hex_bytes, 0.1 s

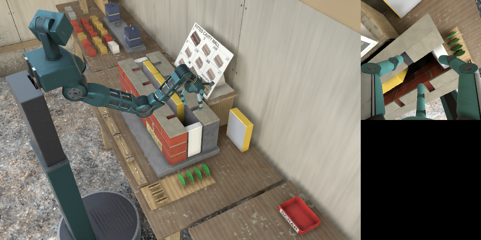R 84 1135 1348, 10 99 -1, -61 5 -79, 88, tips 0 -52 152, 45 26 153, -45 26 153. Base. Camera 2245, 0 68 73, 100 0 0

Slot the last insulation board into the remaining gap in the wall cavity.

80080080080080080067080080080080080080080080080096F7FE7D3
